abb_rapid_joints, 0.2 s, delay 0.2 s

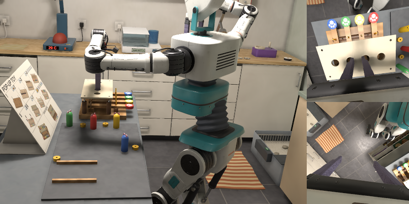R joints -9 118 35 107 -56 103 -148, 346 -371 312, 0 0 -100, 0 100 0, 128. L joints 84 40 -76 90 -94 100 -86, 506 216 118, 0 0 -100, -71 71 0, 29. Torso joints 340. Base. Camera -763 1410 693, 57 -75 -35, -78 -63 7
T_ROB_R: MoveAbsJ [-9.1,117.7,34.8,107.1,-55.9,102.7,-148.2], vmax, fine, tool0;
T_ROB_R: g_MoveTo 128.0;
T_ROB_L: MoveAbsJ [84.4,40.3,-76.0,90.5,-94.2,100.4,-85.7], vmax, fine, tool0;
T_ROB_L: g_MoveTo 29.2;
Set_torso [339.8];
Set_base [0.0,0.0,0.0];

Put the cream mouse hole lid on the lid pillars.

T_ROB_L: MoveAbsJ [83.6,40.5,-76.4,90.7,-94.8,99.5,-85.7], vmax, fine, tool0;
T_ROB_L: g_MoveTo 0.0;
